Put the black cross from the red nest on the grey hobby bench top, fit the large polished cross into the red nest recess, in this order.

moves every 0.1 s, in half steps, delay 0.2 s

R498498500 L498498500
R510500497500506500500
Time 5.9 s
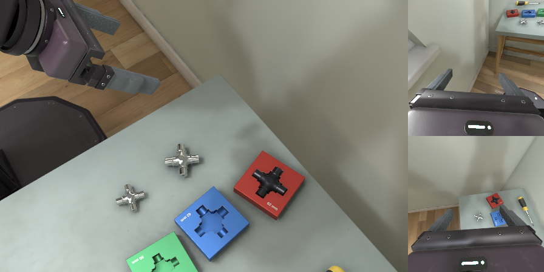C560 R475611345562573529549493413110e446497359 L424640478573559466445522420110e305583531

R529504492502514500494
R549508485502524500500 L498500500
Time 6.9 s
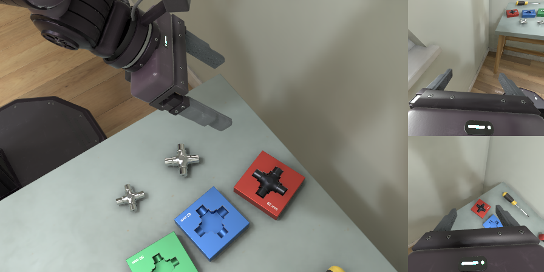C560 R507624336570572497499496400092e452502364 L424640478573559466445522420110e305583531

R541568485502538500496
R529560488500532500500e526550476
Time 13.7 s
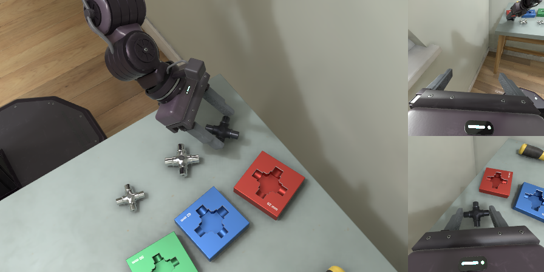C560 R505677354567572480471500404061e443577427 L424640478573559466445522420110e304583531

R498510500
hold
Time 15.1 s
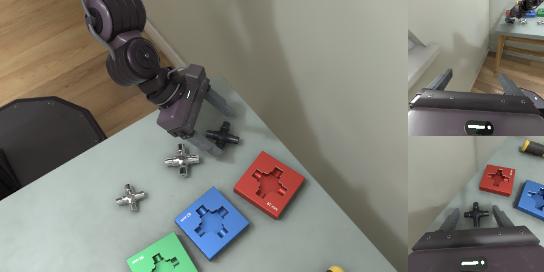C560 R505676354567572482474500403077e442578427 L424640478573559466445522420110e305583531

R452466471500470502500
R436486462500470502500
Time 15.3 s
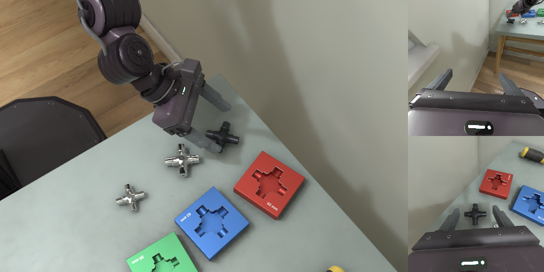C560 R502670353568573488483500401077e441578428 L424640479573559466445522420110e304583531

R440502462502472502500
R450510467502476502500
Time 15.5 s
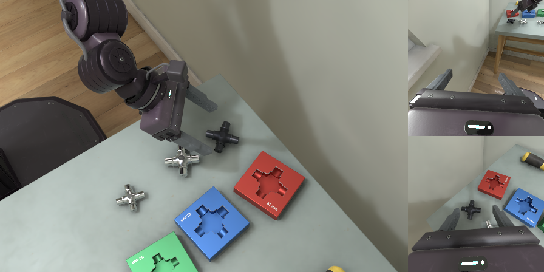C560 R495669349568573496494500400077e441582426 L424640479573559466445522420110e304583531

R462514475500482502500
R473512484500488502500
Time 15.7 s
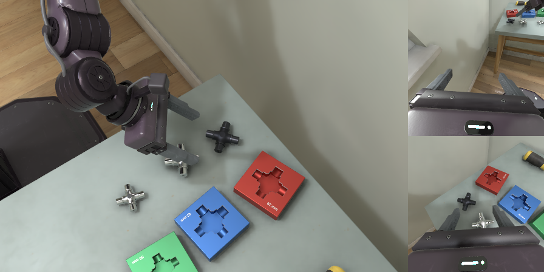C560 R490670345567574503504500400077e442586422 L424640478573559466445522420110e304583531

R486506493500494500500
hold
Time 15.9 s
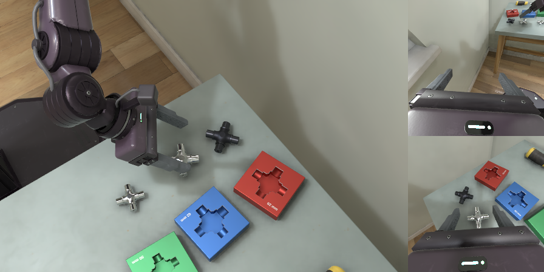C560 R487671343567574506509500400077e442589419 L424640478573559466445522420110e305583531

hold
hold
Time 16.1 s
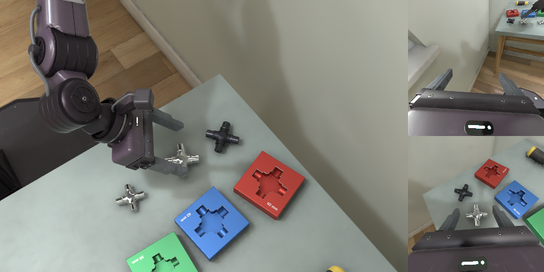C560 R486671343567574506510500400077e443589419 L424640478573559466445522420110e305583531

hold
R498500498
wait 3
R502516500
R506530500
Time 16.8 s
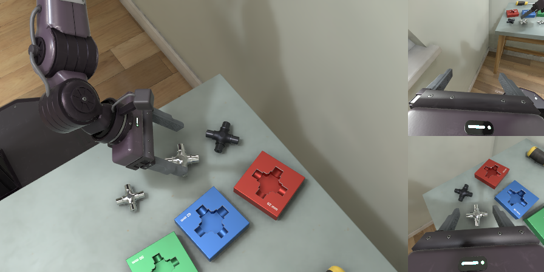C560 R486672343567574506510500400077e443589419 L424640478573559466445522420110e305583531

R504530500
R500524498
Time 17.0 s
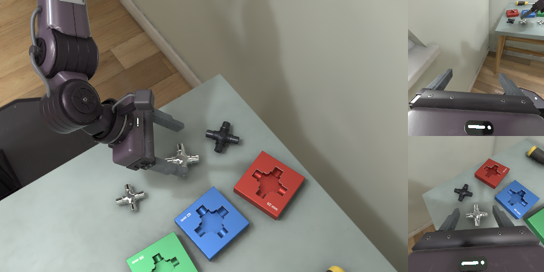C560 R487674344567574507510500400077e443590417 L424640479573559466445522420110e305583531

R498518500
R498514498
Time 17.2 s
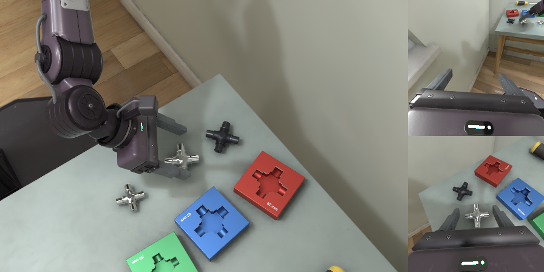C560 R487677344567574507510500400077e444590416 L424640478573559466445522420110e305583531

hold
hold
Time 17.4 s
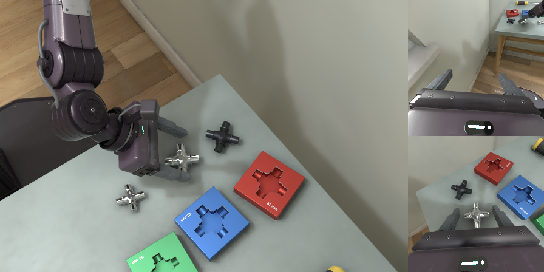C560 R487679344567574507510500400077e444591415 L424640478573559466445522420110e305583531

R498500500500500500460
R498500500500500500460
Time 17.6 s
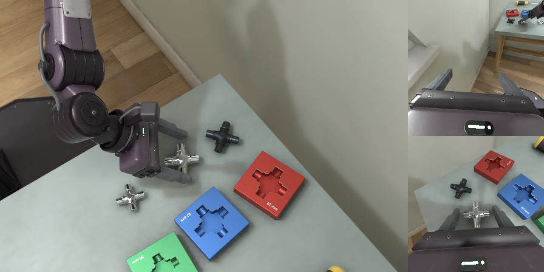C560 R487680343567574506510500400077e444591415 L424640478573559466445522420110e305583531

R498498500500500500460
R498498500500500500460
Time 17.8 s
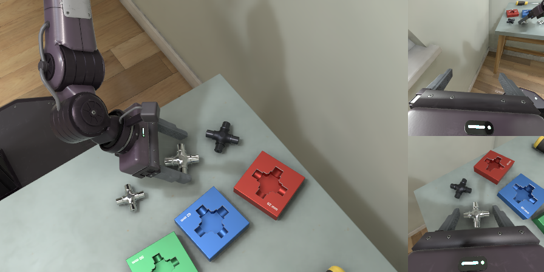C560 R487680343567574506510500400075e444591415 L424640478573559466445522420110e305583531

R498500500500500500460
R498498498500500500490
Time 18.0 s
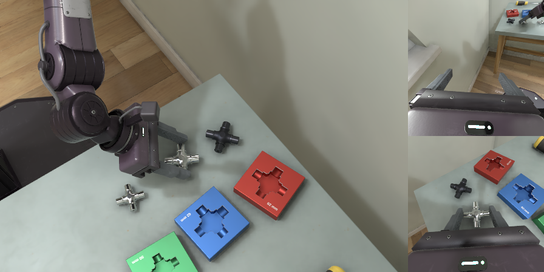C560 R487680343567574506510500400061e444591415 L424640478573559466445522420110e305583531

R498498498500500500490
R498498498500500500490
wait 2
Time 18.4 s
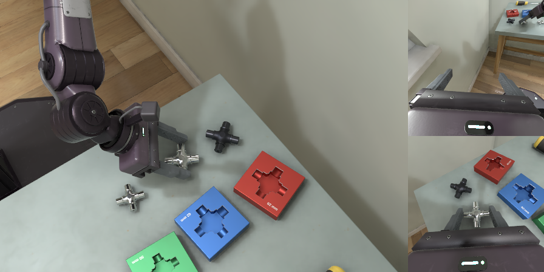C560 R487680343567574506510500400061e444591415 L424640478573559466445522420110e305583531

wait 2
R498484500
R500470500500502500500
R506458496500510500500
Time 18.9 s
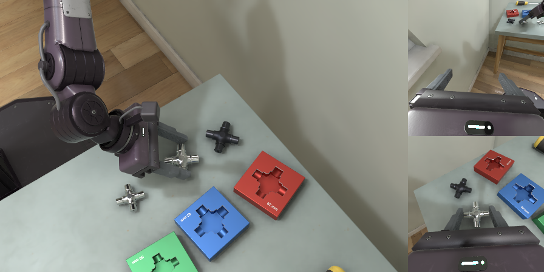C560 R487679343567574506510500400061e443591416 L424640478573559466445522420110e305583531

R515452493500522498500
R535456486500530498500
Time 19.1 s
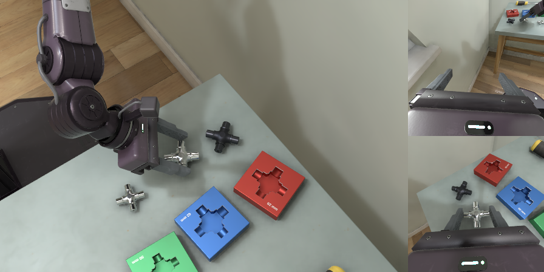C560 R488675343566575504506500400061e443589418 L424640478573559466445522420110e305583531

R551466481500532500500
R562478478500532500500
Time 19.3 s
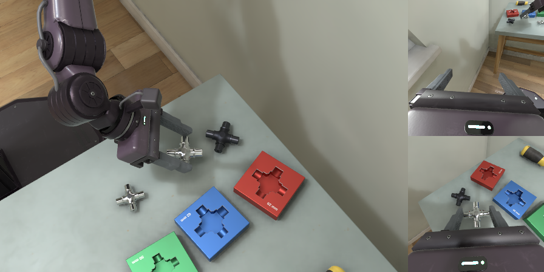C560 R492670342567574496495500400061e443585421 L424640478573559466445522420110e305583531

R564490478500534500500e508486503
R564496476500534500500e514486495
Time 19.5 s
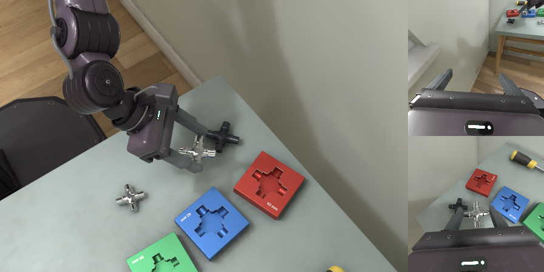C560 R499667340566574488482500402061e443583422 L424640479573559466445522420110e305583531

R564498476500534500500
R566500476500534500500
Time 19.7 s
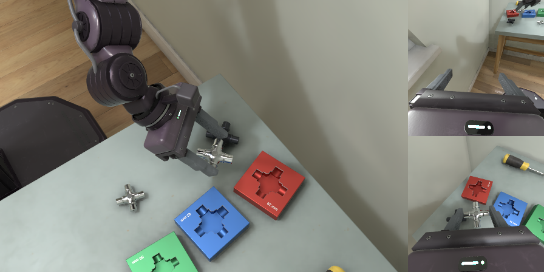C560 R506667337564574480469500405061e445582422 L424640478573559466445522420110e305583531

R562504478500532500500
R551506481500528498500
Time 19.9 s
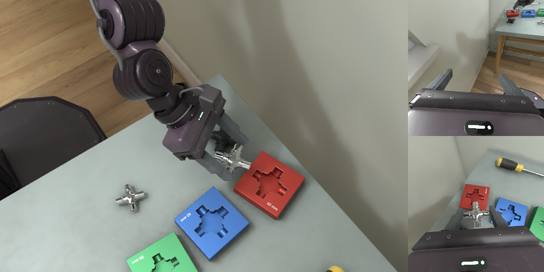C560 R513668334560575471457500410061e448580420 L424640478573559466445522420110e304583531

R539508485500524498500
R527508490500518500500
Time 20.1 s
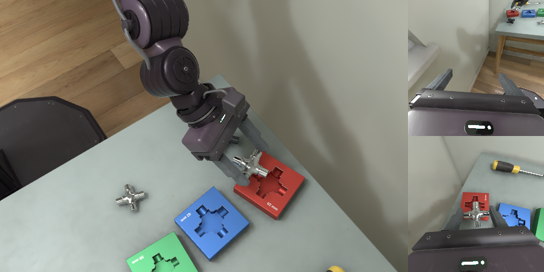C560 R520669332557574465447500415061e451579417 L424640478573559466445522420110e304583531

R516504495500510500500
R508500497
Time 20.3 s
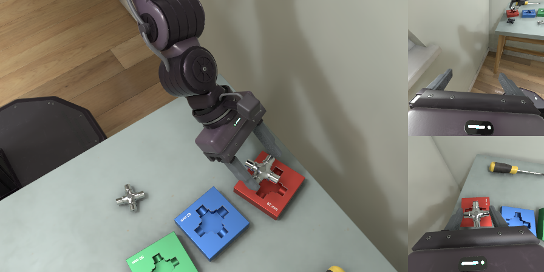C560 R523670331554574461441500419061e453578414 L424640478573559466445522420110e304583531

R500498500500502500500
hold
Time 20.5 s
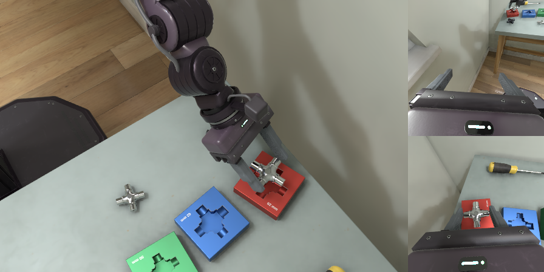C560 R525671330553574460440500420061e453578413 L424640478573559466445522420110e304583531

hold
hold
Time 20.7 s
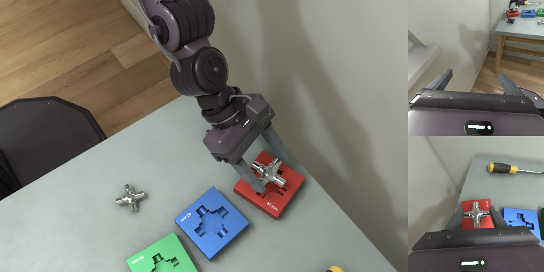C560 R524671330553575459439500421061e453578414 L424640478573559466445522420110e304583531

hold
R504514496
R507528492
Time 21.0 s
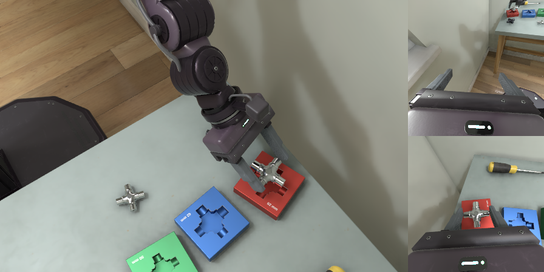C560 R524671330553575459439500421061e453578414 L424640478573559466445522420110e304583531

R502528494
R500522498
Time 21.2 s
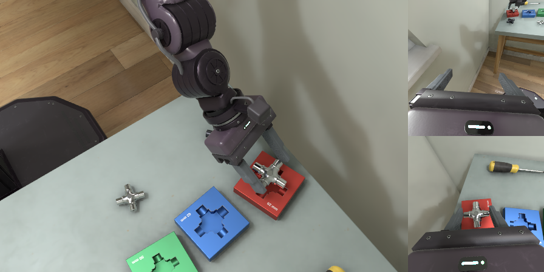C560 R525674330553575459439500421061e454580411 L424640478573559466445522420110e304583531

R498514500
R496508500
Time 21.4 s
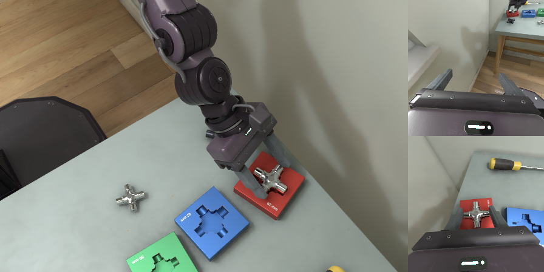C560 R526677329553575459439500421061e454582410 L424640478573559466445522420110e304583531

hold
hold
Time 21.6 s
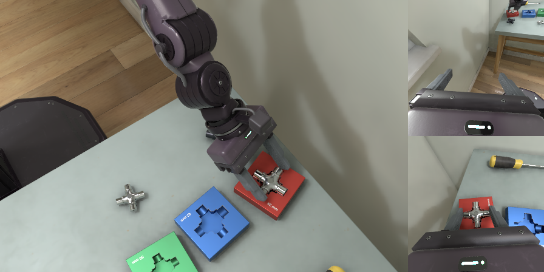C560 R526678329553574459439500421061e453583409 L424640478573559466445522420110e304583531

R498500500
hold
R498500500500500500516
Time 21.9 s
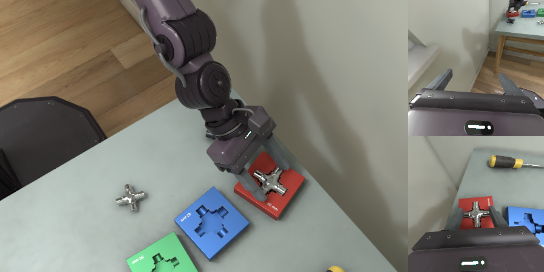C560 R526678329553574459439500421061e453583409 L424640478573559466445522420110e304583531

hold
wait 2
R500496502
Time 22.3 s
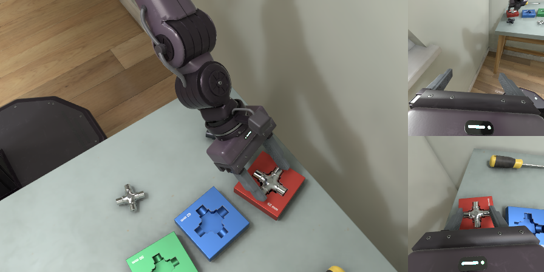C560 R525678329553574459439500421072e453583409 L424640478573559466445522420110e304583531

R500478502
R496454502500500498515
